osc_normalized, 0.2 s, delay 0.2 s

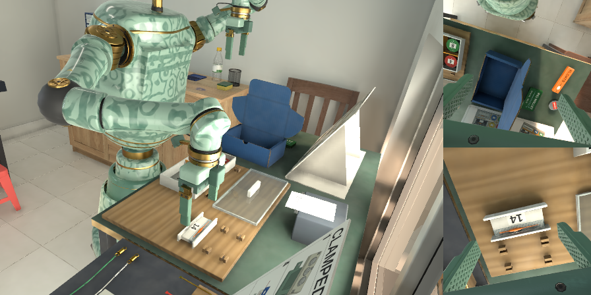R 511 -408 88, 0 1 -100, 7 100 1, 101. L 330 138 337, 0 0 -100, 0 100 0, 110. Camera 765 -920 519, -35 83 -44, 90 43 10

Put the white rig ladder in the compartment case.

[-0.001, 0.004, -0.122, 0.000, 0.000, 0.000, -0.83, 0.000, 0.000, 0.000, 0.000, 0.000, 0.000, -1.00]
